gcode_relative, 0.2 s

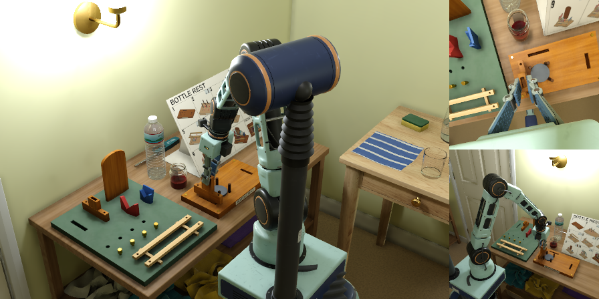R 421 -188 896, 22 -1 -98, 0 -100 1, 15. Base. Camera -569 975 1964, 53 -66 -53, -78 -62 0

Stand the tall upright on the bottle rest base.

G91 G1 X0.1 Y-0.1 Z-7.0 A0.0 B0.0 C0.0 S0.4
M100 (base) 0.1 0.3 0.0
